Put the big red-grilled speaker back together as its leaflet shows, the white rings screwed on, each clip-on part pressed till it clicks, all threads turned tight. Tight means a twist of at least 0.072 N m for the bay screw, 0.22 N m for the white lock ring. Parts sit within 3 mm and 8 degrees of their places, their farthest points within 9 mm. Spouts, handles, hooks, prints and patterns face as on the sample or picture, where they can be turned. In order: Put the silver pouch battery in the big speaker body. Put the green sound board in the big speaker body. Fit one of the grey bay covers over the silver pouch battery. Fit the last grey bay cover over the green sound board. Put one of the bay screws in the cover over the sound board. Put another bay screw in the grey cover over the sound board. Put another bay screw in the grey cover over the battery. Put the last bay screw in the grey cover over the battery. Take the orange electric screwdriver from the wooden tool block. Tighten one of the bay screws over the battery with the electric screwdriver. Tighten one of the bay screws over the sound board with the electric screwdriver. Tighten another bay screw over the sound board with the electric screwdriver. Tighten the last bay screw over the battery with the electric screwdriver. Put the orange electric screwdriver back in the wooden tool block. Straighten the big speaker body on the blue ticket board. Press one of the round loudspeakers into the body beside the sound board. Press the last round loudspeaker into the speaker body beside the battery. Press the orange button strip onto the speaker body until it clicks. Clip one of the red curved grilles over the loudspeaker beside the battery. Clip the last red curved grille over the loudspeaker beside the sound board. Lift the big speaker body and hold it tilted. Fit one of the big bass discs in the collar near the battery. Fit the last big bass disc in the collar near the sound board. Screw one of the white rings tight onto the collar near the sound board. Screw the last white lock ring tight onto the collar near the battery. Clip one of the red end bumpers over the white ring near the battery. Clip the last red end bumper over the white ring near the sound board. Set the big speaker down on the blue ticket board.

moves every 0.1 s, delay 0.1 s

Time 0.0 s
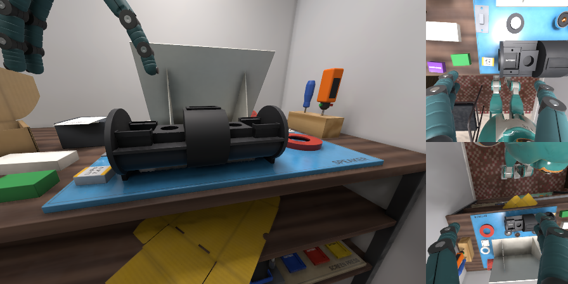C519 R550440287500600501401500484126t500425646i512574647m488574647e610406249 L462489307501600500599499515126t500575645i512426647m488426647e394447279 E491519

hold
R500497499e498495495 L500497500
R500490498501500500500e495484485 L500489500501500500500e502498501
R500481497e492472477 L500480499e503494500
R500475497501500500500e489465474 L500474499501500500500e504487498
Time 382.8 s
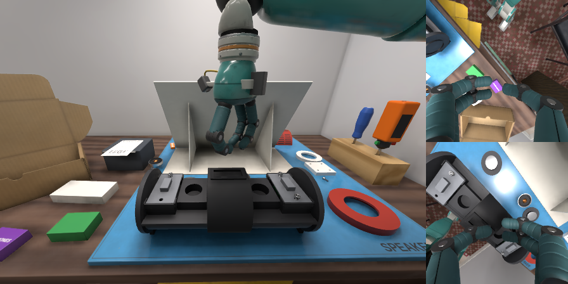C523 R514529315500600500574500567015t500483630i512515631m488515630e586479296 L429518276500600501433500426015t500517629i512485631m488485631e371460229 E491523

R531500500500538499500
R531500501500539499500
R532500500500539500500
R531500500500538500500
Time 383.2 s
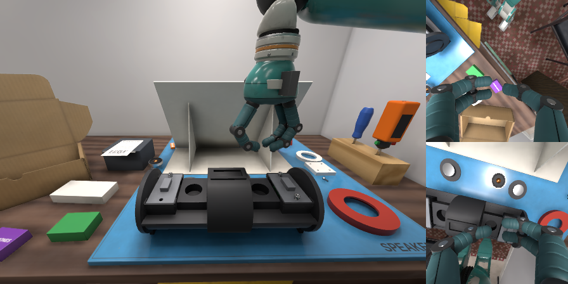C523 R528529315500600500599500515015t500483630i512515631m488515630e599479291 L429518276500600501433500426015t500517629i512485631m488485631e371460229 E491523

R531500500500538500500
R531501500499538499500
R531500501499538499500
R531500501500538499500
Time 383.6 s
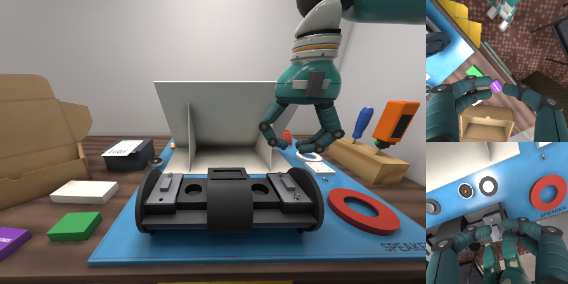C523 R542529315500600500591500458015t500483630i512515631m488515630e610478284 L429518276500600501433500426015t500517629i512485631m488485631e371460229 E491523

R531500500500538500500
R530501501500538500500
R528504503500538499500
R526507505500538499500
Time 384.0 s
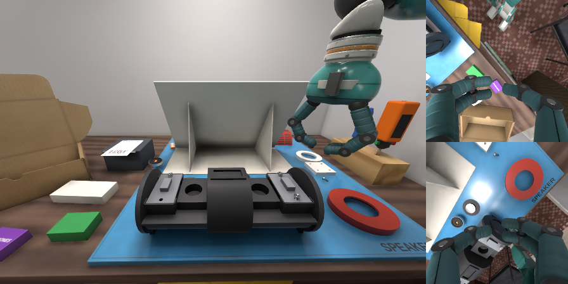C523 R556529315500600500552500415015t500483630i512515631m488515630e619476277 L429518276500600501433500426015t500517629i512485631m488485631e371460229 E491523

R523511509500538499500
R521514512500539500500
R519517514500538500500
R517519516501538499500
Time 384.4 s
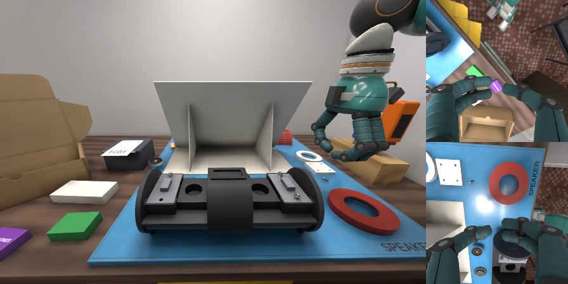C523 R565535320500600500496500400015t500483630i512515631m488515630e623477273 L429518276500600501433500426015t500517629i512485631m488485631e371460229 E491523

R515521516500538499500
R515522517500538500500
R515522517500538500500
R515521517501539499500
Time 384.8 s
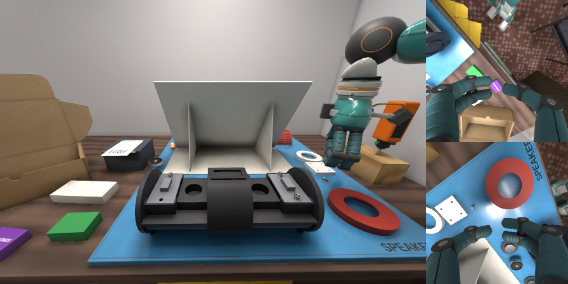C523 R572545328499600499442499419015t500483630i512515631m488515630e622482272 L429518276500600501433500426015t500517629i512485631m488485631e371460229 E491523

R515521517500539499500
R515521517500537500500
R514520515500534500500
R512516513501529499500
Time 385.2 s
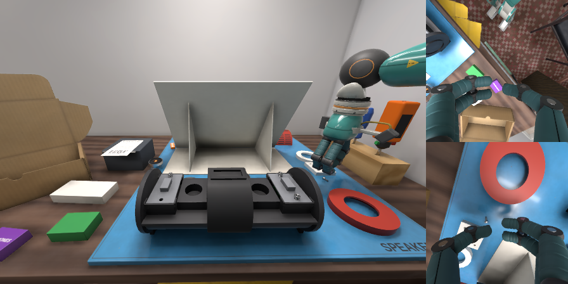C523 R579554335499600499407499463015t500483630i512515631m488515630e620487273 L429518276500600501433500426015t500517629i512485631m488485631e371460229 E491523

R508511509501521499500
R505507505500513500500
R502503503500506500500
hold
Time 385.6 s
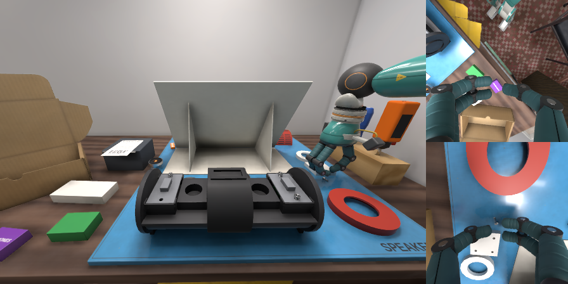C523 R582557338500600500401500484015t500483630i512515631m488515630e619489274 L429518276500600501433500426015t500517629i512485631m488485631e371460229 E491523

hold
R500500499
hold
R501504500
R501509500
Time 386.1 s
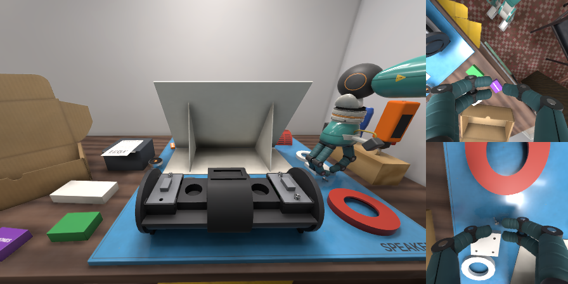C523 R582558338500600500401500484015t500483630i512515631m488515630e619489274 L429518276500600501433500426015t500517629i512485631m488485631e371460229 E491523

R500510500
R500509500
R500508500
R500507500
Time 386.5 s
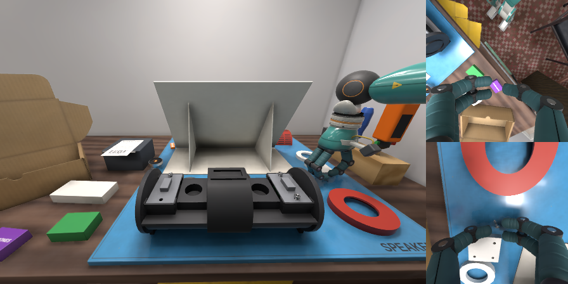C523 R582562337500600500401500484015t500483630i512515631m488515630e619491274 L429518276500600501433500426015t500517629i512485631m488485631e371460229 E491523

R500504500
hold
hold
Rt500505500i500495500m500496501
Rt500506500
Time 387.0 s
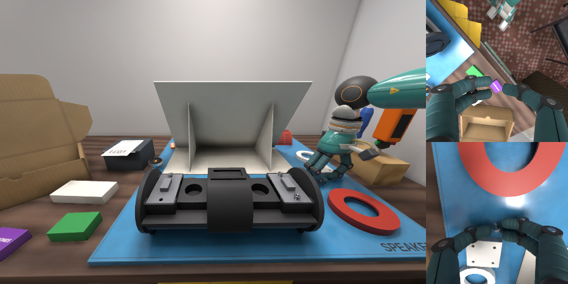C523 R582563337500600500401500484014t500483630i512515631m488515630e618492274 L429518276500600501433500426015t500517629i512485631m488485631e371460229 E491523

Ri500494500m500495500
Rt500504500i500494500m500494500
Rt500503500i500494500m500494500
Rt500504500m500494500
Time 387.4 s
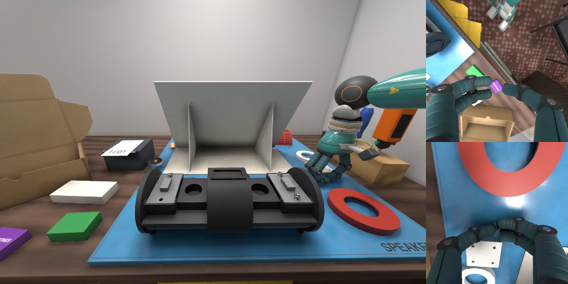C523 R582563337500600500401500484001t500490630i512508631m488509631e618492274 L429518276500600501433500426015t500517629i512485631m488485631e371460229 E491523

Rt500504499i500497499
Rt500500499m500499499
hold
Rt500501499i500498499m500498498
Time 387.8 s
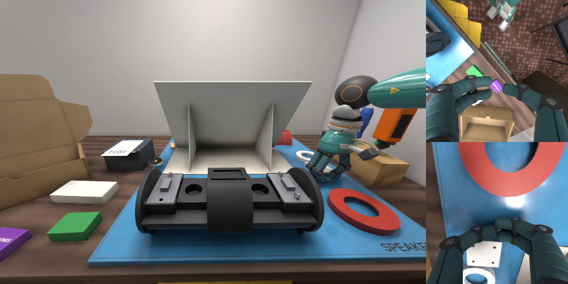C523 R582563337500600500401500484000t500492629i512505631m488505631e618492274 L429518276500600501433500426015t500517629i512485631m488485631e371460229 E491523

hold
Rm500499500
hold
hold
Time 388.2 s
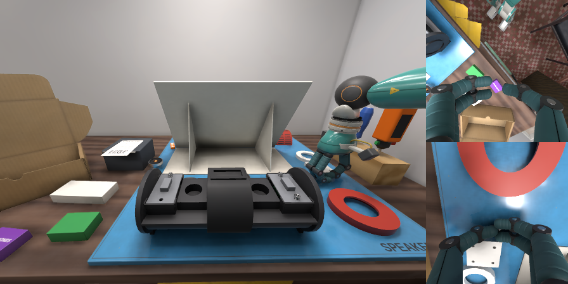C523 R582563337500600500401500484000t500493629i512504630m488504630e618492274 L429518276500600501433500426015t500517629i512485631m488485631e371460229 E491523

R500500498
R500500495
R500500494
R501500493
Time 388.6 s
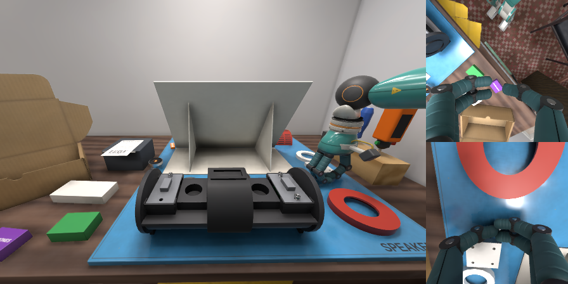C523 R582563336500600500401500484000t500493629i512504630m488504630e619491273 L429518276500600501433500426015t500517629i512485631m488485631e371460229 E491523

R501500493
R500500494
R499500494
R500500494
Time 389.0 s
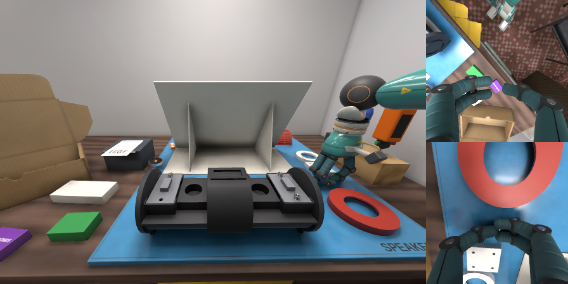C523 R581563333500600500401500484000t500493629i512504630m488504630e621491271 L429518276500600501433500426015t500517629i512485631m488485631e371460229 E491523

hold
hold
hold
Rt500499500i500501500m500501500
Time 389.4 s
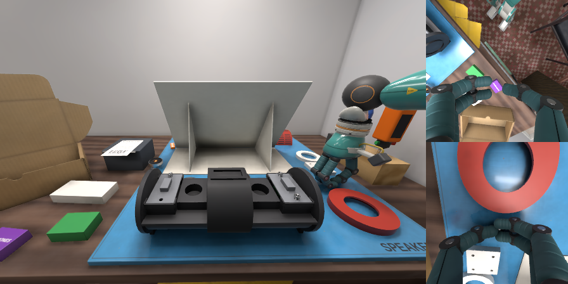C523 R582563332500600500401500484000t500493629i512504630m488504630e622491271 L429518276500600501433500426015t500517629i512485631m488485631e371460229 E491523

R500501500t500496500i500505500m500505500
Rt500492501i500510501m500509501
Rt500492500i500510500m500510500
Rt500495500i500507500m500507500
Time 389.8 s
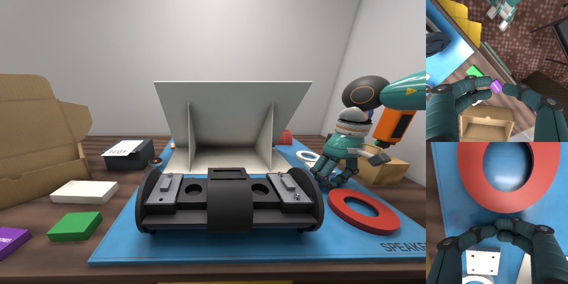C523 R582563332500600500401500484005t500487629i512510631m488510631e622491271 L429518276500600501433500426015t500517629i512485631m488485631e371460229 E491523

R501499499
R501497499
R500494500
R499492501
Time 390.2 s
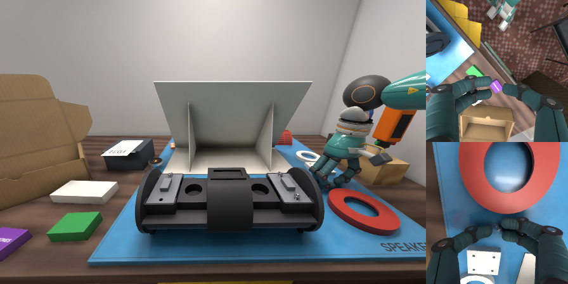C523 R582563332500600500401500484014t500484629i512515630m488515631e622490270 L429518276500600501433500426015t500517629i512485631m488485631e371460229 E491523

R500491500
R500494500
hold
hold
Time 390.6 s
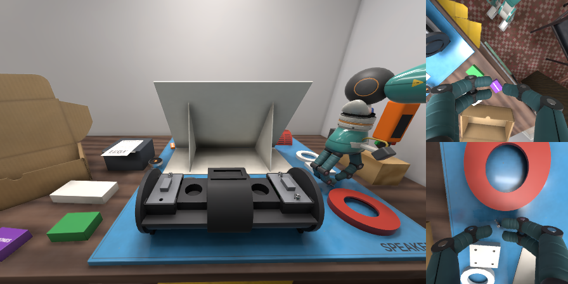C523 R582560332500600500401500484014t500484629i512515630m488515631e622489270 L429518276500600501433500426015t500517629i512485631m488485631e371460229 E491523

R498501503500498500500
R497502505500496500500
R497505504500496500500
R498506503500497500500
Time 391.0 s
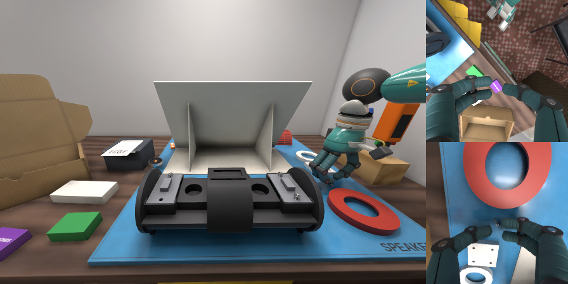C523 R581560333500600500402500481014t500484629i512515630m488515631e621490272 L429518276500600501433500426015t500517629i512485631m488485631e371460229 E491523

R499506502
R499506501
hold
hold
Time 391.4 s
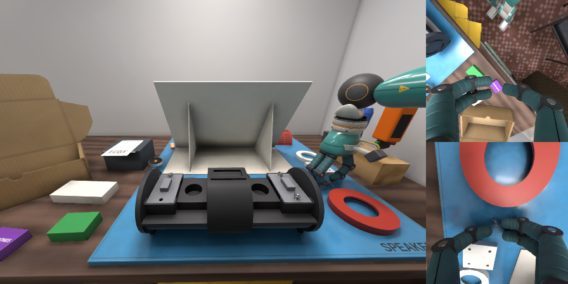C523 R580563334500600500402500479014t500484629i512515630m488515631e620491272 L429518276500600501433500426015t500517629i512485631m488485631e371460229 E491523

hold
hold
R500501500
hold
R500501500
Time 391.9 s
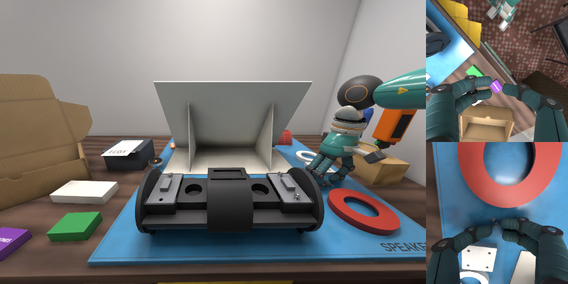C523 R580563334500600500402500479014t500484629i512515630m488515631e620491272 L429518276500600501433500426015t500517629i512485631m488485631e371460229 E491523

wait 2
R500501500
hold
R500501500
hold
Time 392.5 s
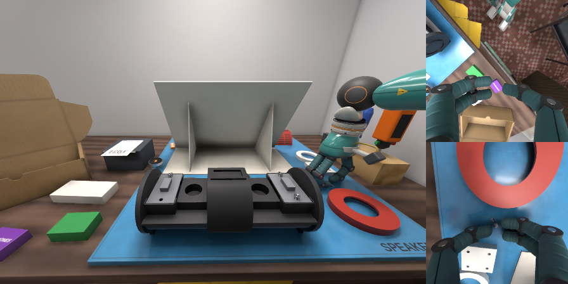C523 R580564334500600500402500479014t500484629i512515630m488515631e620491272 L429518276500600501433500426015t500517629i512485631m488485631e371460229 E491523

R500501500
hold
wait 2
Rt500506500i500495500m500495500
hold
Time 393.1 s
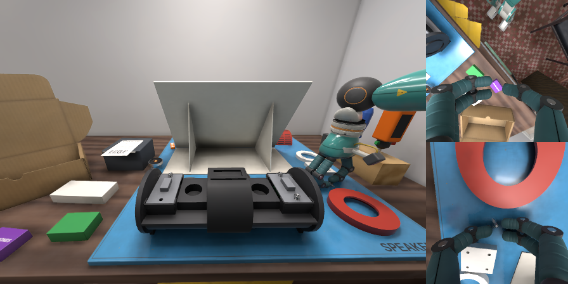C523 R580564334500600500402500479012t500485629i512514630m488514631e620492272 L429518276500600501433500426015t500517629i512485631m488485631e371460229 E491523

Ri500495500m500495500
Rt500504500i500495500m500495500
Ri500495500m500495500
Rt500498500i500500501m500495500
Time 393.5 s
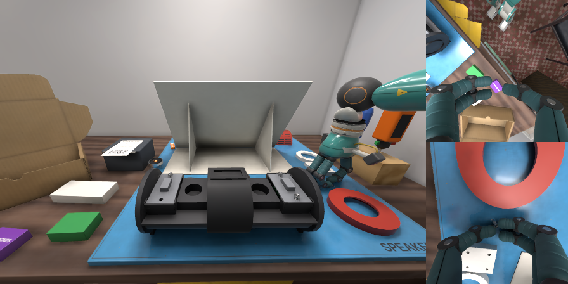C523 R580564334500600500402500479001t500490629i512509631m488509631e620492272 L429518276500600501433500426015t500517629i512485631m488485631e371460229 E491523

Rt500500499i500499499m500500499
R500501500m500501499
Rt500503499i500498499m500500499
R500501500
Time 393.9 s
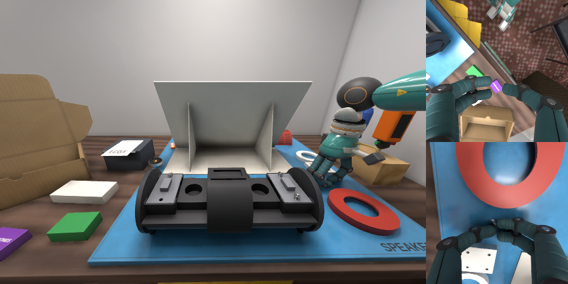C523 R580564334500600500402500479001t500490629i512508630m488507630e620492272 L429518276500600501433500426015t500517629i512485631m488485631e371460229 E491523

R500501500
R500502500t500501499
Ri500498499
hold
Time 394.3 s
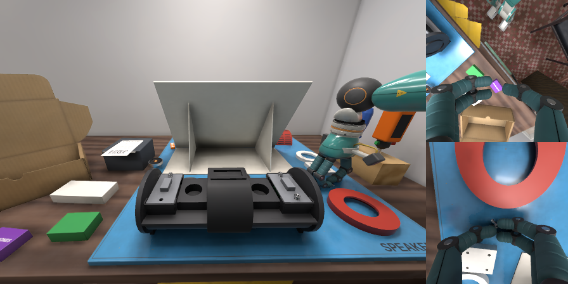C523 R580564334500600500402500479000t500491629i512509630m488506630e620492272 L429518276500600501433500426015t500517629i512485631m488485631e371460229 E491523

hold
hold
R500497500
R500495500
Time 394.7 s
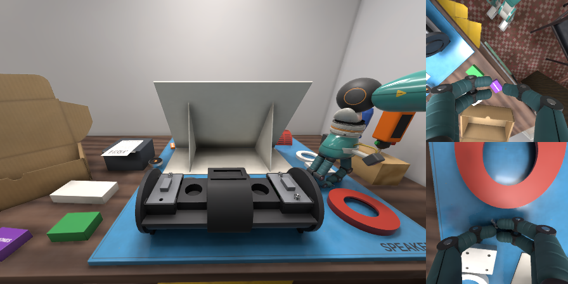C523 R580564334500600500402500479000t500490629i512508630m488506630e620492272 L429518276500600501433500426015t500517629i512485631m488485631e371460229 E491523

R500493500
R500493500
hold
R500499500
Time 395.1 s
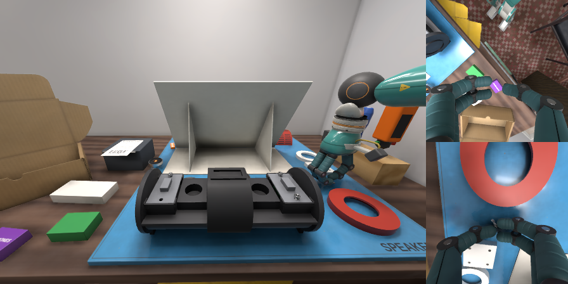C523 R580562334500600500402500479000t500490629i512508630m488506630e620491272 L429518276500600501433500426015t500517629i512485631m488485631e371460229 E491523

hold
hold
R503497501
R505494502
R506493502
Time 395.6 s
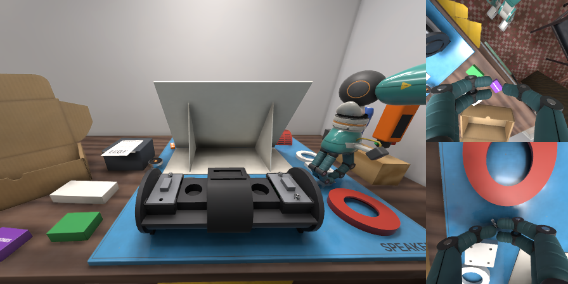C523 R581560334500600500402500479000t500490629i512508630m488506630e621490272 L429518276500600501433500426015t500517629i512485631m488485631e371460229 E491523

R506494501500499500500
R503496501500494500500
R501499500500487500500
R500500500500480500500
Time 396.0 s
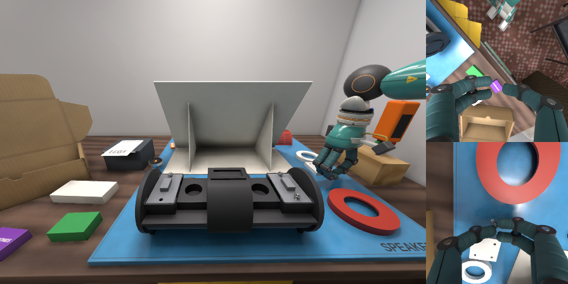C523 R583558335500600500405500469000t500490629i512508630m488506630e622488272 L429518276500600501433500426015t500517629i512485631m488485631e371460229 E491523

R500500500500473500500
R500500500500466500500
R500500500500460500500
R500500500501455501500
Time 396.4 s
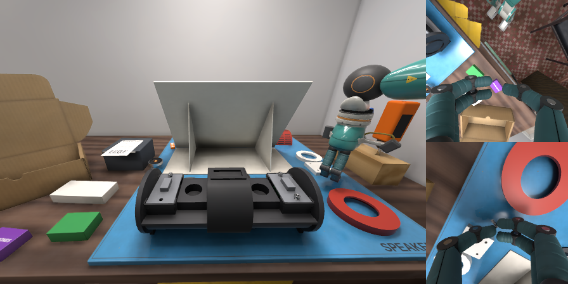C523 R583558335501600500432500427000t500490629i512508630m488506630e621488272 L429518276500600501433500426015t500517629i512485631m488485631e371460229 E491523

R500500500501452501500
R500500500500450500500
R500500500500450500500
R500500500500450501500
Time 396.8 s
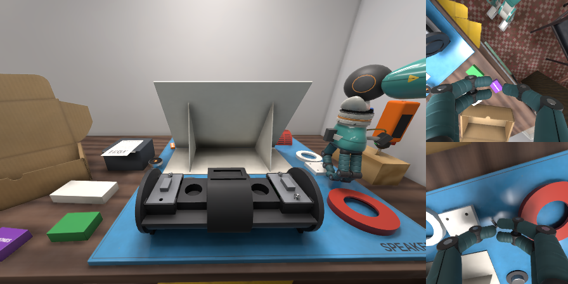C523 R583558335500600500499500400000t500490629i512508630m488506630e622486272 L429518276500600501433500426015t500517629i512485631m488485631e371460229 E491523

R500500500500450501500
R500500500500450500500
R500500500500449500500
R500500500500449501500
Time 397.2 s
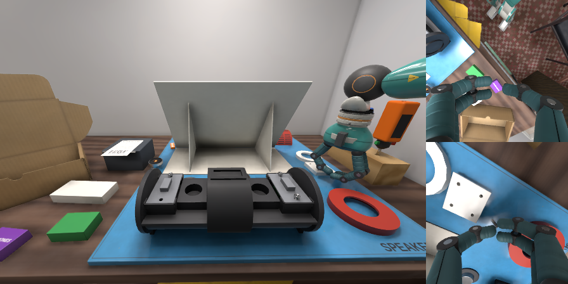C523 R583558335500600500569500427000t500490629i512508630m488506630e622485272 L429518276500600501433500426015t500517629i512485631m488485631e371460229 E491523

R500500500500450501500
R500500500501450501500
R500500500501450501500
R500500500500450500500
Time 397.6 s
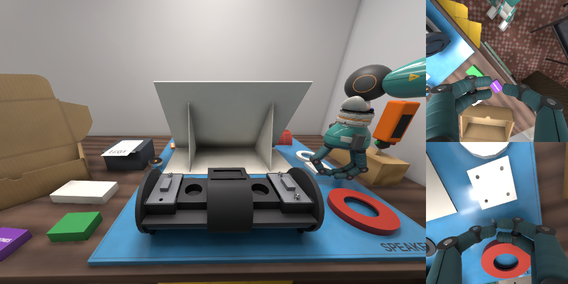C523 R583558335499600500600501495000t500490629i512508630m488506630e622484272 L429518276500600501433500426015t500517629i512485631m488485631e371460229 E491523

R500500500500450500500
R500500500500450501500
R500500500500450501500
R500500500500450500500
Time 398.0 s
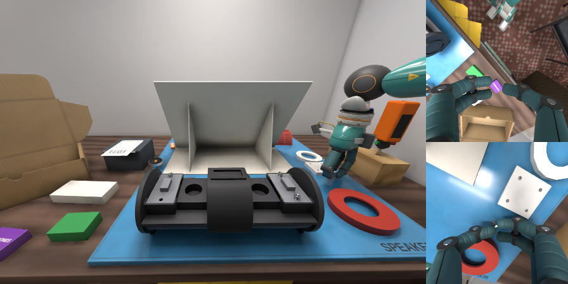C523 R583558335499600500576501565000t500490629i512508630m488506630e622484273 L429518276500600501433500426015t500517629i512485631m488485631e371460229 E491523

R500500500500450500500
R500500500500452501500
R500500500500457501500
R500500500500463500500
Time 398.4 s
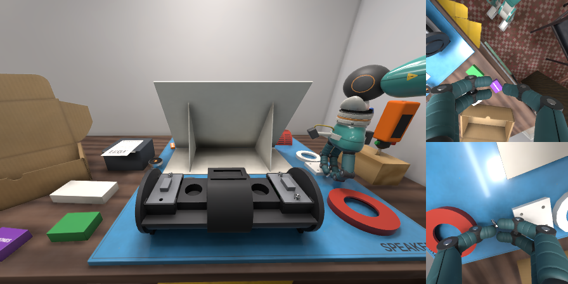C523 R583558335500600499514501599000t500490629i512508630m488506630e622483273 L429518276500600501433500426015t500517629i512485631m488485631e371460229 E491523

R500500500500469500500
R500500500500477500500
R500500500500484501500
R500500500500492501500
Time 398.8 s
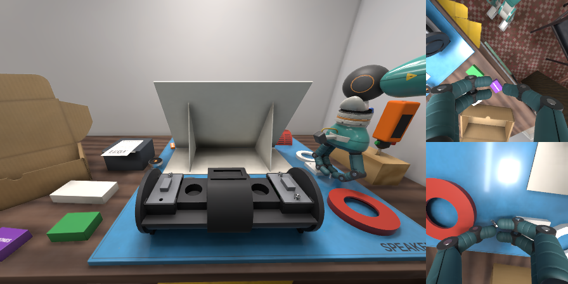C523 R583558335500600499477501597000t500490629i512508630m488506630e621483273 L429518276500600501433500426015t500517629i512485631m488485631e371460229 E491523

R500500500500498500500
hold
hold
R502499503503499498500
R504499506505499495500
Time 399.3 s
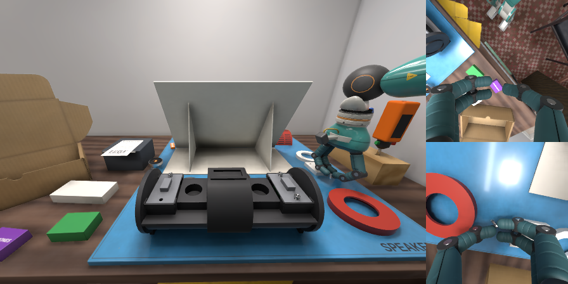C523 R583558335500600500475500597000t500490629i512508630m488506630e622483273 L429518276500600501433500426015t500517629i512485631m488485631e371460229 E491523

R505498508506499493500
R505498509507499492500
R506499509508499492500
R507499509508498492500
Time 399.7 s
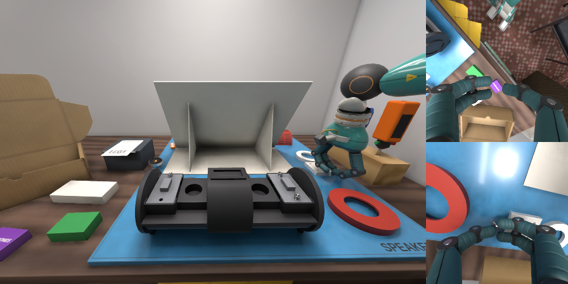C523 R585558339511599510473493596000t500490629i512508630m488506630e621482274 L429518276500600501433500426015t500517629i512485631m488485631e371460229 E491523

R507499509508498492500
R506500509508499493500
R505501508507499493500
R505501508507499493500
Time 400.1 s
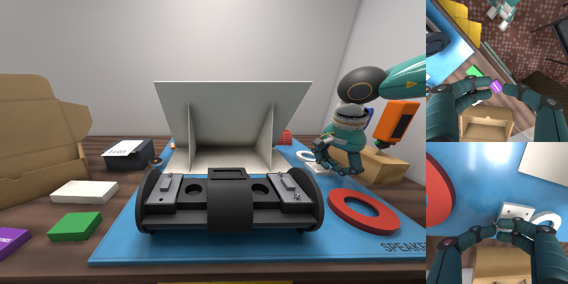C523 R589557343522595522470485594000t500490629i512508630m488506630e621482274 L429518276500600501433500426015t500517629i512485631m488485631e371460229 E491523

R505500509507499493500
R505501508506499493500
R504501507506499494500
R503500506505499495500
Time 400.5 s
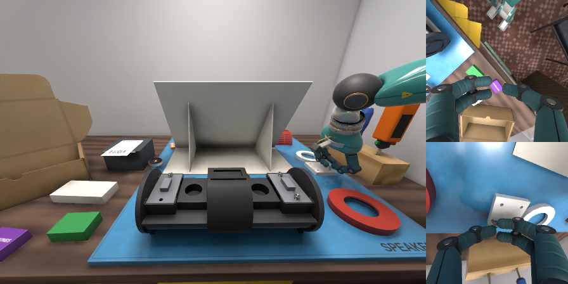C523 R591558347531590531466480592000t500490629i512508630m488506630e620483275 L429518276500600501433500426015t500517629i512485631m488485631e371460229 E491523

R502500503503499497500
hold
hold
hold
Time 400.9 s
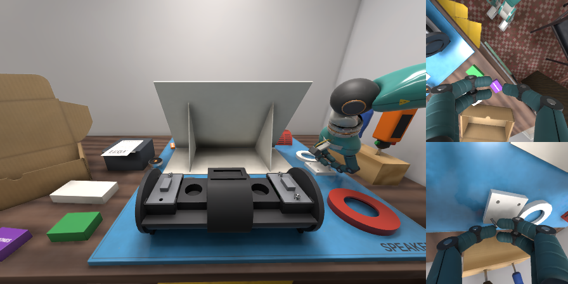C523 R592557348534587535465478591000t500490629i512508630m488506630e620483275 L429518276500600501433500426015t500517629i512485631m488485631e371460229 E491523

R501501500
R502502500
R502502500
R502502501
hold
